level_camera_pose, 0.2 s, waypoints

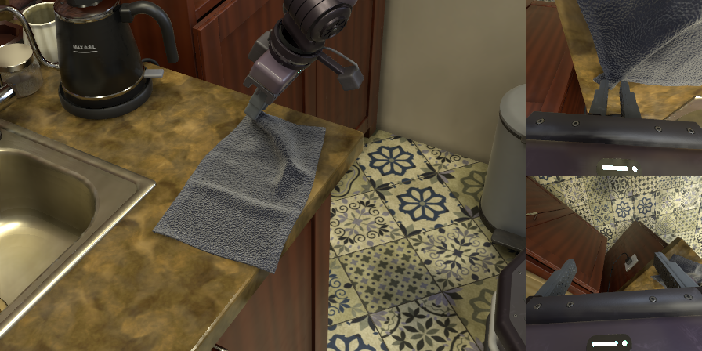R 119 442 1087, 0 100 0, 24 0 -97, 110. L -37 648 869, -40 89 23, -51 0 -86, 15. Camera 1490, -3 67 74, 100 5 0
R530611522500600500524500403110 L491662467460589523449500414015

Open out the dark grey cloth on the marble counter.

L491662467460589523449500414032
